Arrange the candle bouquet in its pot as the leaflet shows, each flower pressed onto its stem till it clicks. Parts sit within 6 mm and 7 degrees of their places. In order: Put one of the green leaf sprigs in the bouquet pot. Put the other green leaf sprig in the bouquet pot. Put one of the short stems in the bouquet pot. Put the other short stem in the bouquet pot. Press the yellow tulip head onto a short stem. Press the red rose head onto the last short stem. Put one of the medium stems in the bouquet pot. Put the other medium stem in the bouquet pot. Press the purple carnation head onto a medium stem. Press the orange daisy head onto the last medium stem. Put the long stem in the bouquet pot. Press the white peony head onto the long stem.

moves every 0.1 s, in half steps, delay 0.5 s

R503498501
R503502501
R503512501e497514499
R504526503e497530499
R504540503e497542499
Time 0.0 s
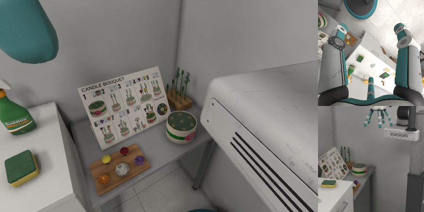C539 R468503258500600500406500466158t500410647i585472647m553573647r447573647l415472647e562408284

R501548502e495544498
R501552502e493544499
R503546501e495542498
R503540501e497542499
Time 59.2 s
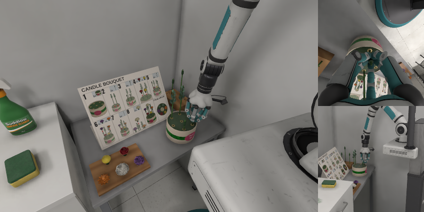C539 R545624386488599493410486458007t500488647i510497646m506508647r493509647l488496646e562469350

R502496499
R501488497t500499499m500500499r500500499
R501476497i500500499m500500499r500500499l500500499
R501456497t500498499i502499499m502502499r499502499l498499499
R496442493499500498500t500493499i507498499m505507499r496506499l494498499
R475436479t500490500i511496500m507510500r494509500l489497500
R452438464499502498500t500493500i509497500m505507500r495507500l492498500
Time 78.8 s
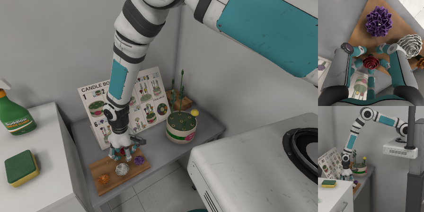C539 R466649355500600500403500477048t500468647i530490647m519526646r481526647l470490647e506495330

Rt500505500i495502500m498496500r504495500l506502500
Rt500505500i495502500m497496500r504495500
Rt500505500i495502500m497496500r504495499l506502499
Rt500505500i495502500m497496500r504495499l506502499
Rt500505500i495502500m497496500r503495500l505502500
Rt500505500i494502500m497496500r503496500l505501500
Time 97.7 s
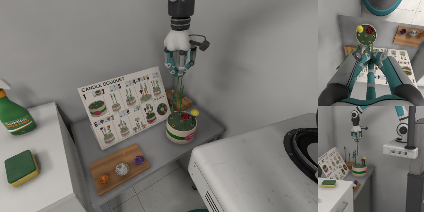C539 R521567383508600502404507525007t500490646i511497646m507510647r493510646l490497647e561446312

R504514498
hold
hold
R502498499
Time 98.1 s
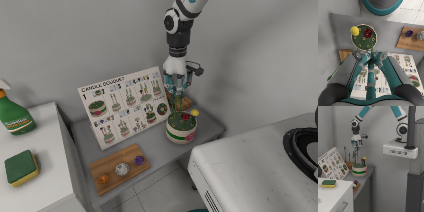C539 R521586383508600502404507525007t500490646i511497646m507510647r493510646l490497647e555451322

R502504499
R502508499
R502508499501500502500
R503508501
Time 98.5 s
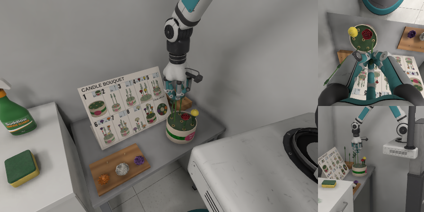C539 R521591383508600502404507525007t500490646i511497646m507510647r493510646l490497647e553453324

R504508500499500503500
R502510499
R502510499t500516490i477507484m486478482r515480483l524508483
R504510498
R504508498
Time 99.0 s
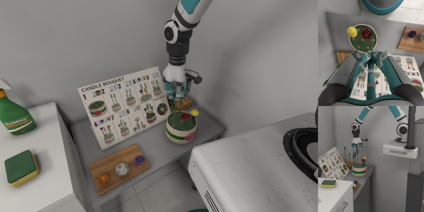C539 R521592384507600502403506525007t500490646i511497646m507510647r493510646l490497647e553453325

R504508498
R502508499
R502510499
R502510499
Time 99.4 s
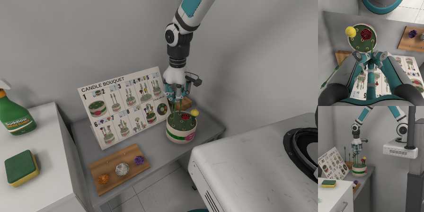C539 R521595384506600502403505525007t500490646i511497646m507510647r493510646l490497647e552454327

R504510498
R504508498
R504508498
R502508499
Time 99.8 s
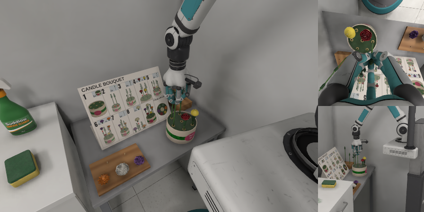C539 R521597384506600502403506525007t500490646i511497646m507510647r493510646l490497647e551455328

R502510499
R502510499
R504510498
R504508498
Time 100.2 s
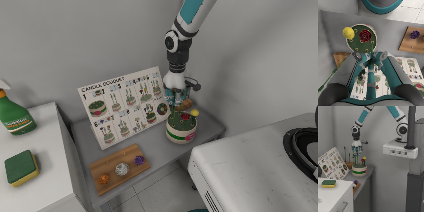C539 R521599384506600502403506525007t500490646i511497646m507510647r493510646l490497647e550456329

R504508498
R502508499
R502510499
R502510499
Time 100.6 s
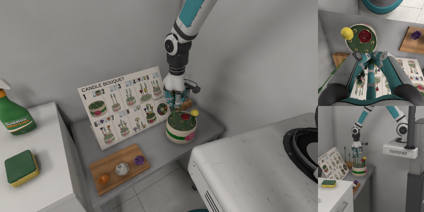C539 R521602384506600502403505525007t500490646i511497646m507510647r493510646l490497647e550457331

R504510498
R504508498
R504508498
R502508499
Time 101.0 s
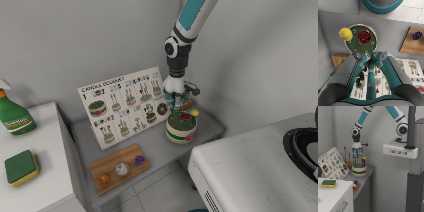C539 R521604384506600502403506525007t500490646i511497647m507510647r493510646l490497647e549458332

R502510499
R502510499
R502510499
R502508499
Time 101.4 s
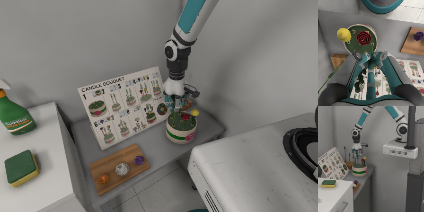C539 R521606383506600502403506525007t500490646i511497647m507510647r493510646l490497647e548459333

R504506498
R504504498
hold
hold
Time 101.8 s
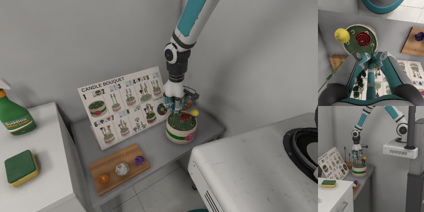C539 R521609383506600502403506525007t500490646i511497647m507510647r493510646l490497647e547461335

Rt500508495i488504493m492489492r508489492l513504493
R502498499t500499500i499500500m500499500r500499500l501500500
Ri501500500m500501500r500501500l499500500
Rm500501500r500501500
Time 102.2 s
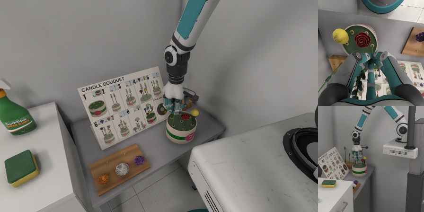C539 R521610383506600502403505525007t500490646i511497646m507510647r493510646l490497647e546462336

Rt500500499i500500499m500500499r500501499l500500499
Rt500499499i501500499m501500499l499500499
Rt500495499i504498499m503503499r497504499l495499499
Rt500491500i508497500m505507500r494507500l491497499
Rt500490500i510497500m506508500r494508500l490496500
Ri507498500m504505500r496505500l493497500
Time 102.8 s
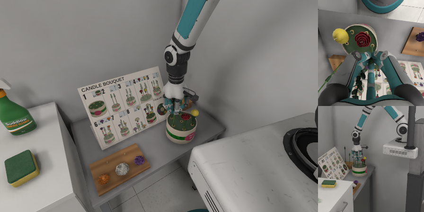C539 R521610384506600502403505525011t500488647i513496647m508512647r492512647l488496648e546462336

Ri503499500m501502500r499502500
Rl499500500
hold
R502496499
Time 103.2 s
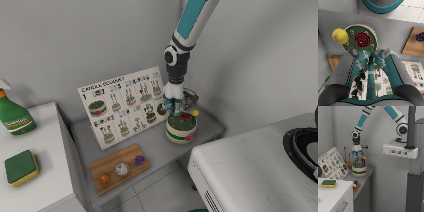C539 R521610383506600502403505525023t500481646i518494646m512516646r488516646l482495646e546462336

R502490499
R504482498
R504468498
R504450498
R502432499
R504416498
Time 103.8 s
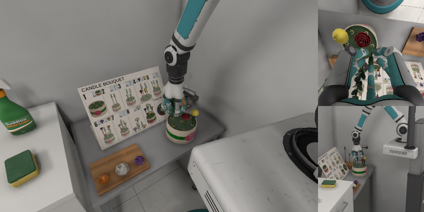C539 R521610384506600502403505525031t500476646i522493646m514519647r486519646l477493646e546462336

R507414514500502500500
R517422545498504501500
R525442575496504502500
R530462593495506503500
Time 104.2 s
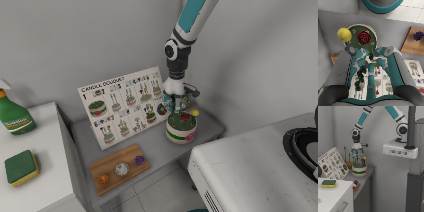C539 R521604384506600502403505525031t500476646i522493646m514519647r486519646l477493646e549458332

R534478600495508503500
R535488601495508503500
R535494601495508503500
R532498601495510503500
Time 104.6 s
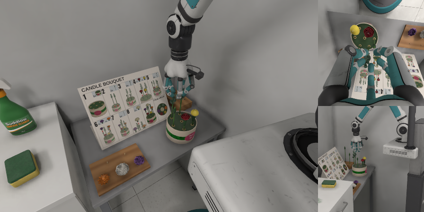C539 R522587387506600502404505527031t500476646i522493646m514519647r486519646l477493646e555452324

R533502598495508503500
R533508593496506502500
R528516580498506501500
R522524563498504501500
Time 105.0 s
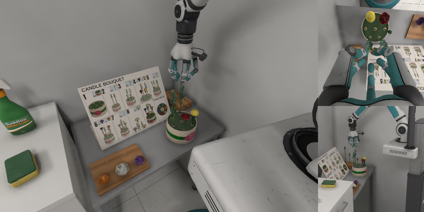C539 R529581408504600497405504531031t500476646i522493646m514519647r486519646l477493646e557457334

R515526542500502500500
R509524522
R504516507
hold
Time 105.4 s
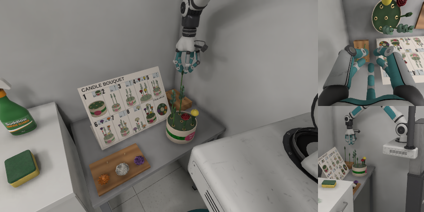C539 R535582429502600492407504536031t500476646i522493646m514519647r486519646l477493646e559468349

R501500497
hold
hold
R502498499
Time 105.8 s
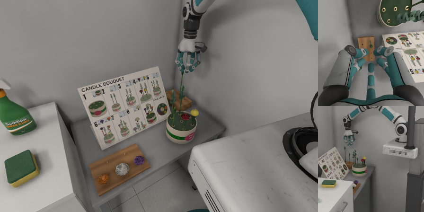C539 R538587439501600491408505538031t500476646i522493646m514519647r486519646l477493646e559477357

R502500499
R502508499
R501518497
R498530496
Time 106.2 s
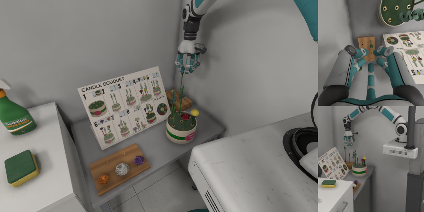C539 R538588440501600492408504538031t500476646i522493646m514519647r486519646l477493646e559478357

R496544497
R495556498498502501500
R494564497
R496564497
R499556498
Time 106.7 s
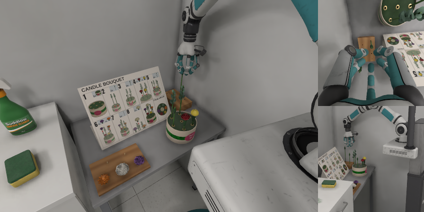C539 R538591440501600492408504538031t500476646i522493646m514519647r486519646l477493646e559478358

R502544499
R504534498
R504526498
R501520497
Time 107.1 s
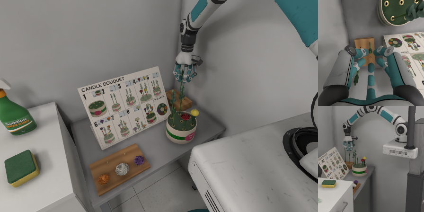C539 R537604439501600490408505539031t500476646i522493646m514519647r486519646l477493646e558485362

R501510497
hold
hold
hold
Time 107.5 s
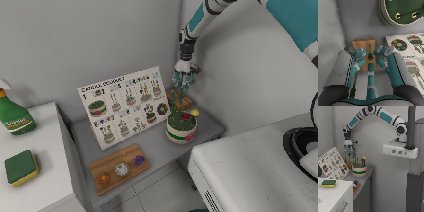C539 R537613439501600491408505539031t500476646i522493646m514519647r486519646l477493646e557490365

R502498499t500501500i499500500m499499500l501500500
Rt500504500i496501500m497496500r502497500l504501500
hold
Rt500504500i496501500m497496500r502497500l505501500
Rt500504500i496501500m497496500r502497500l505501500
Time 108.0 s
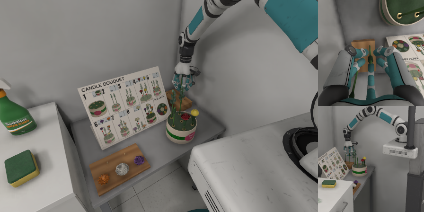C539 R537615439501600491408505539031t500476646i522493646m514519647r486519646l477493646e556492366

Rt500504500i496501500m497496500r502497500l505502500
Rt500504500i496502500m497495500r502497500l505502500
Rt500504500i495502500m497495500r502496500l505502500
Rt500504501i495502500m497495500r502496501l505502500
Rt500504501i495501500m496495500r503496501l505502500
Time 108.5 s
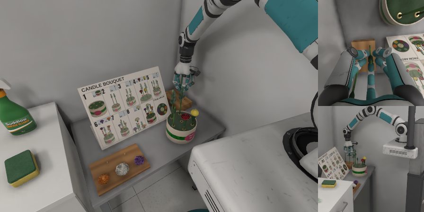C539 R537615439501600491408505539023t500481646i518494646m511515647r488516646l482494647e556492366

Rt500499500i499500500m499499499r503496500l501500499
Rr504495499
hold
Rt500510496i489504494m492489494r506493495l512504494
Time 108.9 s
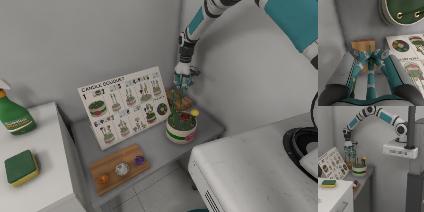C539 R536615439501600491408505539013t500485646i514496647m508510647r490513646l487496647e556492366

Rt500516492i480507488m487482488r510486489l520507488
Rt500520489i474509482m483478482r514481483l526509483
R502496499m484478481
R502488499
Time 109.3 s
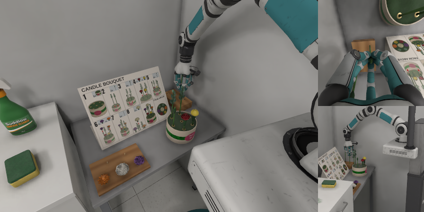C539 R536615439501600491408505539011t500485647i513495648m508510648r493509648l487495647e556492366

R502476499
R503464496
R503454496
R503450496
